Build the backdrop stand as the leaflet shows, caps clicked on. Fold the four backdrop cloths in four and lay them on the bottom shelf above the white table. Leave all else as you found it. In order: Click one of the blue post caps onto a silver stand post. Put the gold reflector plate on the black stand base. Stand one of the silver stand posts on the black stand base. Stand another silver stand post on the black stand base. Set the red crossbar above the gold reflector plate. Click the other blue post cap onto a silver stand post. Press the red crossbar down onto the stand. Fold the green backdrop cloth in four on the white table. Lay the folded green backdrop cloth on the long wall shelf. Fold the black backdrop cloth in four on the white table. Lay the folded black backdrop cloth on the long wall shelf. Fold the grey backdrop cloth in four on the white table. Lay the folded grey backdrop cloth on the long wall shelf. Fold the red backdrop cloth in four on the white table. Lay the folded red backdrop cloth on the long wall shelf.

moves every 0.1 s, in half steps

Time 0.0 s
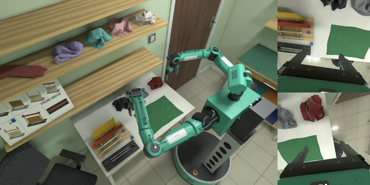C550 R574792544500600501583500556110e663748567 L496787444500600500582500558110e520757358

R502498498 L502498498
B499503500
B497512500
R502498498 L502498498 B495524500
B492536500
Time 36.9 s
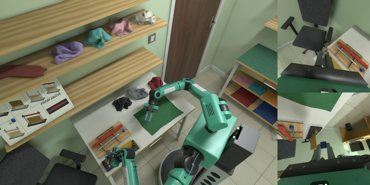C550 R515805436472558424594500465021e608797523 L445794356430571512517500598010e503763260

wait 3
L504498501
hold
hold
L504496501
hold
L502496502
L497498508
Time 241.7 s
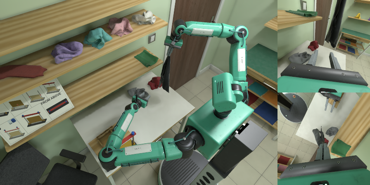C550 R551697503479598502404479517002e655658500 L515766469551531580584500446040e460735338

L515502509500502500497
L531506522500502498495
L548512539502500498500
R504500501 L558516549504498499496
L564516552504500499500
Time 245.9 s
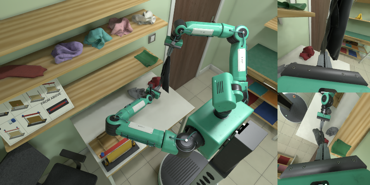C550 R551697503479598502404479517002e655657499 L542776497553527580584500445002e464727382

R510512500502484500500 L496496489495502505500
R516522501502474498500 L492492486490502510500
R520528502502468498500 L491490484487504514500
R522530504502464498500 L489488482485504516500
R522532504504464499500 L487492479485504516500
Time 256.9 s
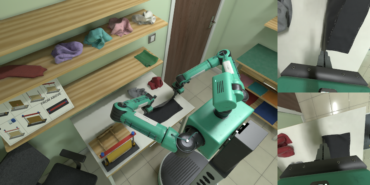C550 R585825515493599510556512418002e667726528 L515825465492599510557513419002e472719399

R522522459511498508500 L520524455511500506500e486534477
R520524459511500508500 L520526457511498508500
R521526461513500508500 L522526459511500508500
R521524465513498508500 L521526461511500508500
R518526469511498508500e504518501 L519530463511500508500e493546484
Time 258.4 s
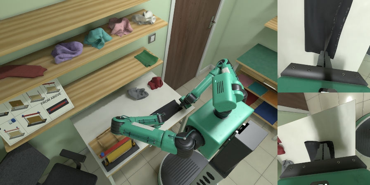C550 R595843497479593530554537424002e674747525 L526843446478593531554538425002e469744390

hold
hold
hold
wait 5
Le503484515
Le513460539
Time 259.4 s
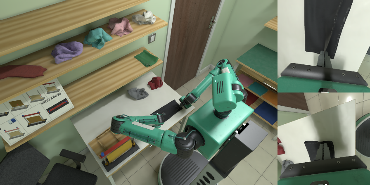C550 R595843497479593530554537424002e674747525 L526844446478593531554538425002e469743391

L498498500e519442552
Le526438558
L496498497e530436558
L496496497e526452545
hold
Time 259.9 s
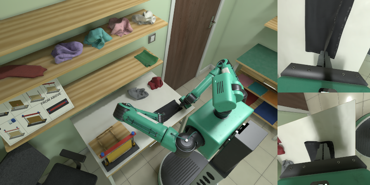C550 R595843497479593530554537424002e674747525 L526844446479593531554537424002e475728405

hold
hold
hold
hold
R500498498502500500514 L500498498500500500514
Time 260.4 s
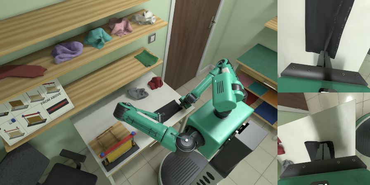C550 R595843497479593530554537424004e674747525 L526844446479593530554537424002e475727405

hold
R500498498500500500500
hold
R503498496 L503498494
R508498489 L510498488e495512493
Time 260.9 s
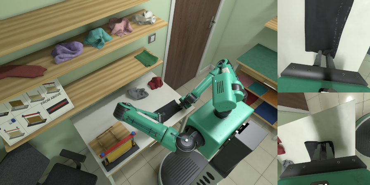C550 R596843497479593530554537424016e674747525 L526843446479593530554537424016e475727405

R514496480 L518498479e489528482
R520494471 L523496472e486538475
R518482471498500498500 L521486471498500500500e485532471
R514468478493500495500 L516470477492500497500e480510466
R506448489487500492500 L510450488487500492500e477490459
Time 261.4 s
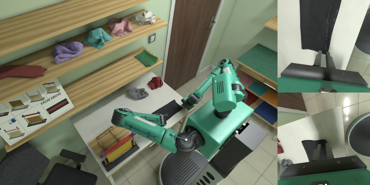C550 R600838491481594527555533423016e677746525 L531839440480594527554534423016e472734398

R501436496484500489500 L507436497484498487500e474486451
R490436500484504489503 L507438505486494487503e481486462
R482452501486512489500 L510454510490486488500
R474472499489522492500 L518474513496478491504
R469488501491532494500 L521488516501472492500
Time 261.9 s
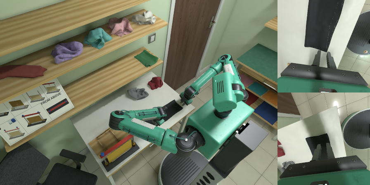C550 R596827491490598517550519415019e674736526 L533828442487598517564521426021e468731392

R464496497492536497506 L525496517505468493503
R462500497494536497500 L527500517507466493500
R460502497496536497503 L529502518507466495504
R462504497495536495500e447512502 L527502517507466495500
R462502495494534497503e451508501 L529502520507466493503e514524523
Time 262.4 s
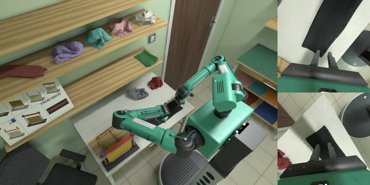C550 R585827491499599512517512402031e662740527 L540828448487598518586520453031e471738397

R462500497494534497500 L527502519507466493500
R462500497494536497503 L527502519505466493503
R462502497494536497500 L527502517505466495500
R460502497494536497503 L529502518507466495503
R460504495494536497500 L529502518507466493500
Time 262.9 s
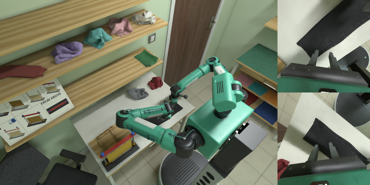C550 R575828491505600506485506401037e651743527 L547829453487597519597516483037e475745403

R460502495494536497504 L527502517507466493503
R460502497494536497500 L527502517507466493500
R462502497495534495503 L527502517507466493504e521522520
R462502495494534497500 L529502518505468495500e519522520
R460500495496536497503 L529500520505468495503e523526520
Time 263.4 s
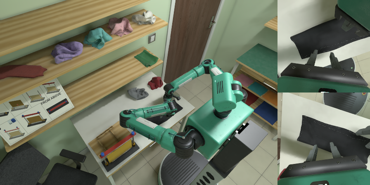C550 R564829490509600498454502411047e642747525 L554829458487597520598511514047e481752407

R460502497496536497500 L527502517505466493500e521526516
R458502496494536497503 L527502517507466493503e522528514
R460502495494536497500 L527502517507466495500e524530514
R460500495494536497503 L529502518507466495503e526532515
R460500497494534497500 L529502518507466493500e524526514
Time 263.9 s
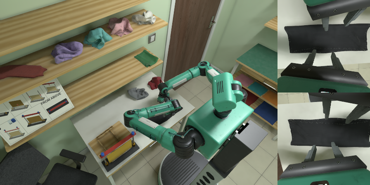C550 R554829489510599490428500431053e634750523 L561830463485597520590504544053e487760412

R464502497494530497500 L525502517505470493500e520522512
R470502497496524497500 L518500511505478495500e517516509
R482500497498516498500 L511500506502486498500e511514504
hold
R498498498500502502503 L502498498502498500503
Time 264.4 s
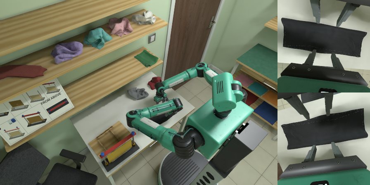C550 R548830489510598485418500443053e629752521 L564831466485597520582500557053e491764414

L502498498
hold
hold
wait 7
Re494494499 L500500498
Re492490497 Le501492496
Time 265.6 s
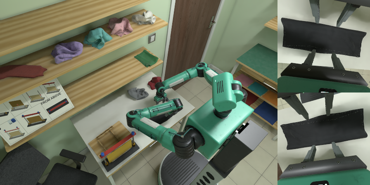C550 R548830489510598485418499443056e629752521 L564831466485597521582500558056e491764414

Re493488495 Le501486496
Re493488493 L500500498e503484494
R502502498e493486493 Le503484494
Re492484490 Le505480495
R501500496e492484490 L500500498e505480493
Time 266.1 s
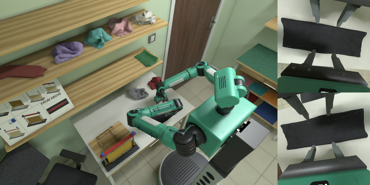C550 R548830489510598485418499443056e628748520 L564831466485597521582500558056e492760413

Re492482490 Le505478493
Re492482490 Le505478493
Re492484488 L500498498500502500500e505478495
Re492484490 Le505480495
Re494488491 Le505482495
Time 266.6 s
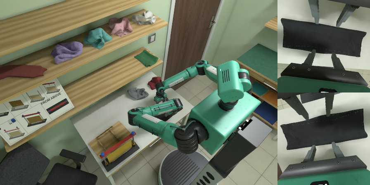C550 R548830489510598485418499443056e627743517 L564831466485597521582500557056e494754412

R500496498e495490493 L500498498e505486495
Re495492495 L500496498e503490496
Le500494498
hold
hold
hold
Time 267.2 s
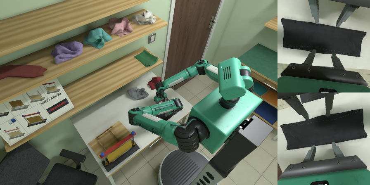C550 R548830489510598485418499443056e626741516 L564831466485597521582500557056e495752411

hold
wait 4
R500506498 L500508498
R500518498 L500518498
R499530496 L500530498
R497538493 L498538498
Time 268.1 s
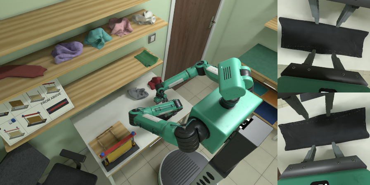C550 R548834489510598485418499443056e626743515 L564834466485597521582500557056e496754411

R497542493502500498500 L498544498
R499542496 L500542498e509516496
R498532498 L500534498502500498500e508512499
R498522498 L500524500
R499512496 L500512498
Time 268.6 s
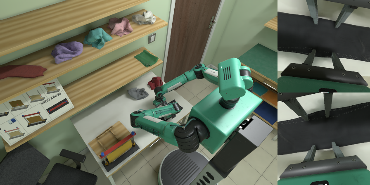C550 R547843488511598486418501443056e623748512 L564844466486597521582499557056e498758409

hold
hold
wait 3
R502498500
hold
R500498500
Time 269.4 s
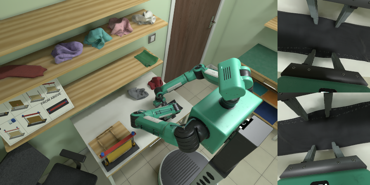C550 R547844488510598486418501443056e623748512 L564845466486597521582499557056e498759409

hold
hold
R500504498 L502504498
R500508498 L502508498
L500508498
R502502498
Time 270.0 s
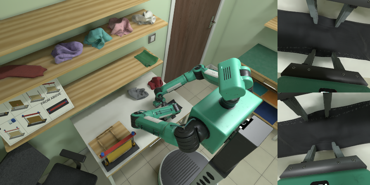C550 R547845488510598486418501443056e622749511 L564846466486597521582499557056e499759409

L500500498500500502497
hold
L500500498500500500500
hold
hold
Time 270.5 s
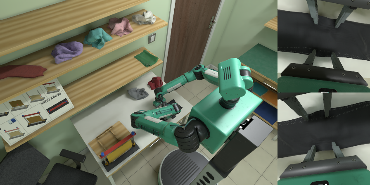C550 R547846488510598486418501443056e623749511 L564846466486597521582499557053e499759409

hold
R500500498 L500502498500500500503
R500502498
R500502498
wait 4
R500500498
hold
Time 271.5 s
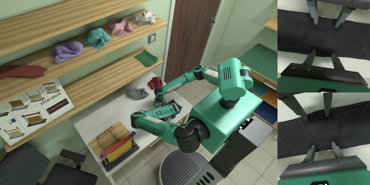C550 R547846488510598486418501443056e622749511 L564846466486597522582499557056e499759409

hold
R500500498500500500490 L500502498500500502490
hold
R502500498500500500497
L500502498500500500497
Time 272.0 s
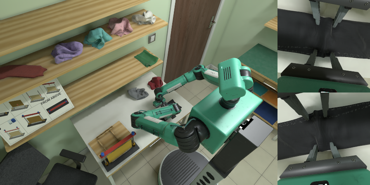C550 R547846488510598486418500443043e622749511 L564846466485597522582500557043e499759409

hold
hold
R500500498500500500490 L500502498500500500490
hold
hold
hold
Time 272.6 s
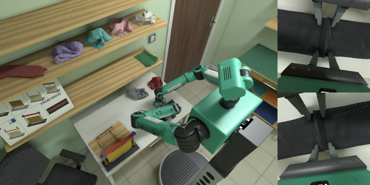C550 R547846488510598486418500443033e623749511 L564846466486597522582499557033e499760409

R500500500500500500490 L500502498498500502490
hold
L500502498500500500500
hold
hold
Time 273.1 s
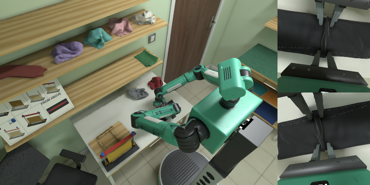C550 R547846488510598486418500443023e622750511 L564846466486597521582500557023e499760409

hold
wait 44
R502500498500500500490 L500502498500500500490
hold
L500502498500500500497
R500500500502500500497
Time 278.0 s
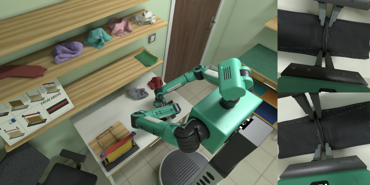C550 R547846488510598486418500443011e623749511 L564846466486597521582499557010e499760409

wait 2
R500500498500500500495 L500502498500500500495
R500500498500500500495 L500502498500500500495
hold
R500502500
hold
R500502498500500500490
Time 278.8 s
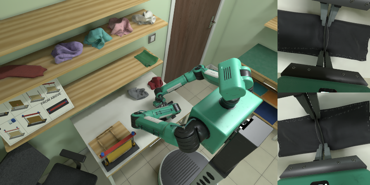C550 R547846488510598486418500443006e623749511 L564846466486597522582499557004e499760409

hold
hold
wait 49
R500492500 L501492496
R500480500 L501480496
R500464500 L500464498
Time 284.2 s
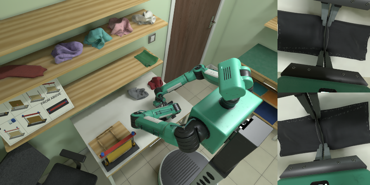C550 R547845488510598486418500443004e623749512 L564845466486597522582499557004e498759409

R500452500 L502454498e488476508
R500446498 L502448498e488472510
R500446498 L503448496e488474508
R500444500 L501446496e487476506
R500442500 L501444496e488474508
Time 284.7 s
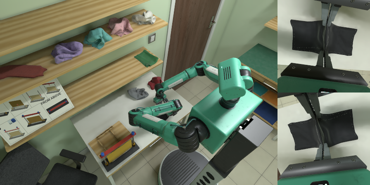C550 R547832488510598486418500443004e625742516 L564832466486597522582499557004e495753411

R500438500 L500438498
R498434500 L502434498
R500430500 L502432498
R500428500 L503432496
R500428500 L503430496e490462512
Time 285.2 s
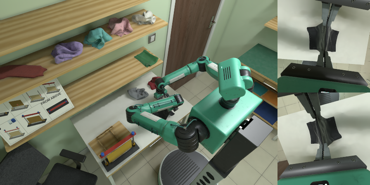C550 R547815488510598486418500443004e627733519 L564815466486596522582499557004e491745412

R498430500 L503432496498500502500
R498430502500504500500 L498432498498502502500
R500432502500508502500 L492434497498506502500
R497436504499518506500 L482438497497518506500
R495440503498528510500 L476442496496528509500
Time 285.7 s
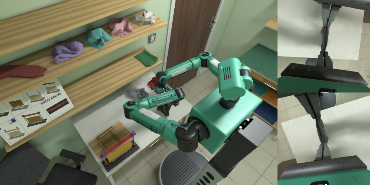C550 R547799488508599485416499446004e630725522 L563799466485597522584501554004e488735414

R495442505498534512500 L470444497496532511500e472440495
R497444504496534511500 L468444498496532511500e475438493
R497444504496534511500 L468444498496534511500e474440489
R497444506496534509500 L468444496496534511500e474444485
R495444505498534510500 L468444496496532511500e473448481
